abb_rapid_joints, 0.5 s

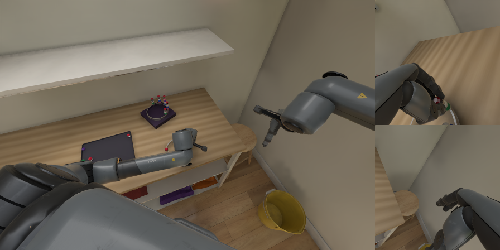R joints 70 70 -66 118 -125 81 -97, 519 -145 1074, 0 0 -100, 96 -28 0, 96, tips 17 -13 122, 29 106 123, 6 107 125, -18 107 121. L joints 9 40 -50 110 -3 -68 70, 499 153 846, 1 1 -100, -99 -14 -1, 6, tips 16 -34 123, 24 -56 124, 6 -56 123, -14 -43 57. Torso joints 752. Camera 119 27 1501, 58 23 -78, 36 -93 0
T_ROB_R: MoveAbsJ [69.8,70.5,-65.5,118.4,-125.4,81.0,-97.5], vmax, fine, tool0;
T_ROB_R: g_MoveTo 96.0;
T_ROB_R: Set_thumb [16.9,-12.7,121.9];
T_ROB_R: Set_index [29.1,106.0,123.5];
T_ROB_R: Set_middle [5.6,107.0,124.6];
T_ROB_R: Set_ring [-18.0,106.8,121.1];
T_ROB_L: MoveAbsJ [9.3,39.6,-49.7,109.6,-3.0,-68.2,69.9], vmax, fine, tool0;
T_ROB_L: g_MoveTo 5.6;
T_ROB_L: Set_thumb [16.1,-34.2,123.0];
T_ROB_L: Set_index [24.3,-56.3,124.4];
T_ROB_L: Set_middle [5.6,-56.3,123.3];
T_ROB_L: Set_ring [-13.5,-42.6,57.3];
Set_torso [752.5];

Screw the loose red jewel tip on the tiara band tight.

T_ROB_R: MoveAbsJ [69.9,70.4,-65.5,118.1,-125.2,81.0,-97.7], vmax, fine, tool0;
T_ROB_L: MoveAbsJ [14.5,52.5,-54.1,111.2,14.7,-47.1,47.2], vmax, fine, tool0;
T_ROB_L: g_MoveTo 0.0;
T_ROB_L: Set_thumb [18.2,-49.5,118.1];
T_ROB_L: Set_index [23.4,-47.6,121.4];
T_ROB_L: Set_middle [5.6,-52.6,122.6];
T_ROB_L: Set_ring [-13.5,-43.3,56.8];
Set_torso [751.2];
